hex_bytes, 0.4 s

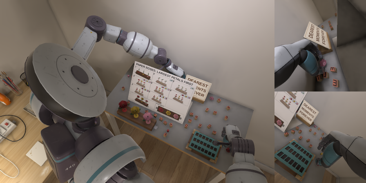R 401 1066 385, 0 100 0, 38 0 93, 38, tips 22 29 153, 34 87 154, 9 88 154. L 194 1149 864, 3 100 1, -97 3 26, 35, tips 21 -30 153, 33 -86 155, 9 -86 155. Base. Camera 1200, -6 82 57, 100 8 0

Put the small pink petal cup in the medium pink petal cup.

800800800800800800AFE8008008008008008008008008008047B48577D483E7D4B36800800800800800800800800800800800800
